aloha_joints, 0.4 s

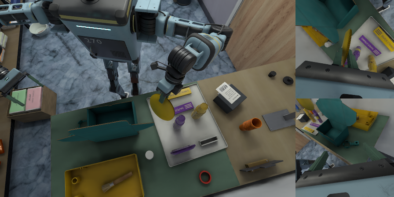R joints 114 76 -101 113 -52 46 -44, 453 -252 284, 32 75 -58, 92 -40 0, 110. L joints 110 82 -73 119 -79 91 -85, 391 378 330, 32 -18 -93, -76 53 -37, 17. Torso joints 504. Base. Camera 638 373 940, -36 -9 -93, -18 98 -3
[1.927, 1.423, -1.271, 2.073, -1.382, 1.585, -1.485, 0.15, 1.996, 1.328, -1.756, 1.978, -0.906, 0.802, -0.759, 1.00, 0.504, 0.000, 0.000, 0.000]

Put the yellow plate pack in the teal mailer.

[1.792, 1.343, -1.286, 2.143, -1.369, 1.306, -1.597, 0.13, 1.997, 1.329, -1.756, 1.978, -0.907, 0.802, -0.759, 1.00, 0.504, 0.000, 0.000, 0.000]
